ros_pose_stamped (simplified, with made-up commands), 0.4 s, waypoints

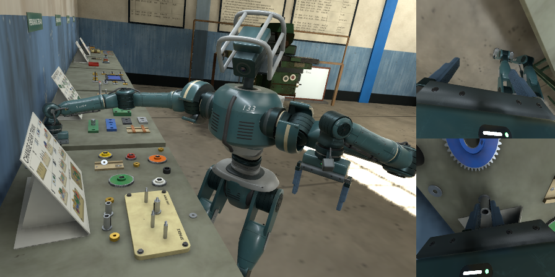R 456 -611 40, 9 15 -99, -86 51 0, 21. L 273 372 208, -1 0 -100, 0 -100 0, 110. Base. Camera 1049 494 607, -79 -50 -34, -56 82 10
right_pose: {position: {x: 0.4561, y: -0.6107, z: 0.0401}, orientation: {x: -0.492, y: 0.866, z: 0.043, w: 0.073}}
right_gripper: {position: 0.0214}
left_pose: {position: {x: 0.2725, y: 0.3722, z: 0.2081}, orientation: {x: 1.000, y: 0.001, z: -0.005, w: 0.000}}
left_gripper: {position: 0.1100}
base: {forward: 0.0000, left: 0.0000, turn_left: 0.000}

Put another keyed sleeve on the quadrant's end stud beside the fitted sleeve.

right_pose: {position: {x: 0.4224, y: -0.6198, z: 0.1260}, orientation: {x: -0.494, y: 0.865, z: 0.044, w: 0.074}}
right_gripper: {position: 0.0083}
left_pose: {position: {x: 0.2724, y: 0.3724, z: 0.2081}, orientation: {x: 1.000, y: 0.001, z: -0.005, w: 0.000}}
base: {forward: -0.0001, left: 0.0002, turn_left: 0.000}
